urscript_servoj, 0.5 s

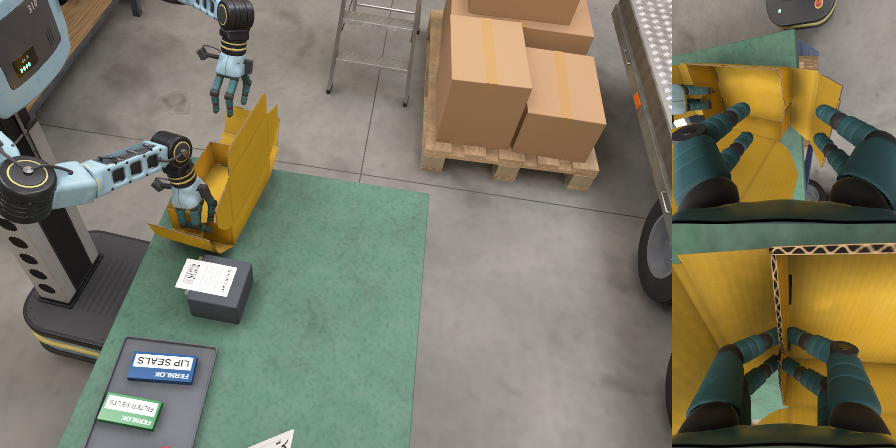R joints 73 31 -99 93 58 -74 -15, 504 -123 52, 23 -11 -97, 8 99 -9, 0, tips 19 -5 128, 19 8 127, -19 4 125, -19 -10 130. L joints 54 45 -51 99 82 -92 -49, 484 164 180, -3 -33 -94, 6 94 -33, 65, tips 19 39 124, 19 -42 128, -19 -44 128, -19 42 127. Torso joints 798. Base. Camera 945 -889 1135, -10 62 -78, 97 23 6
servoj([1.2792, 0.5363, -1.7350, 1.6242, 1.0201, -1.2908, -0.2700]) # right
rq_move(255) # right
set_thumb([0.019, -0.005, 0.128]) # right
set_index([0.019, 0.008, 0.127]) # right
set_middle([-0.019, 0.004, 0.125]) # right
set_ring([-0.019, -0.010, 0.130]) # right
servoj([0.9363, 0.7882, -0.8901, 1.7232, 1.4253, -1.6057, -0.8625]) # left
rq_move(106) # left
set_thumb([0.019, 0.039, 0.124]) # left
set_index([0.019, -0.042, 0.128]) # left
set_middle([-0.019, -0.044, 0.128]) # left
set_ring([-0.019, 0.042, 0.127]) # left
set_torso([0.798])
set_base([0.000, 0.000, 0.0000])

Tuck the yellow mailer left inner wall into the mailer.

servoj([1.2740, 0.5304, -1.7367, 1.6102, 1.0196, -1.2832, -0.2743]) # right
set_thumb([0.019, 0.011, 0.118]) # right
set_index([0.019, -0.007, 0.119]) # right
set_middle([-0.019, -0.010, 0.117]) # right
set_ring([-0.019, 0.005, 0.122]) # right
servoj([0.7571, 0.9789, -0.7325, 1.4599, 1.6829, -1.5245, -1.3458]) # left
rq_move(170) # left
set_thumb([0.019, 0.027, 0.112]) # left
set_index([0.019, -0.027, 0.112]) # left
set_middle([-0.019, -0.027, 0.111]) # left
set_ring([-0.019, 0.026, 0.112]) # left
set_base([0.000, 0.000, 0.0001])
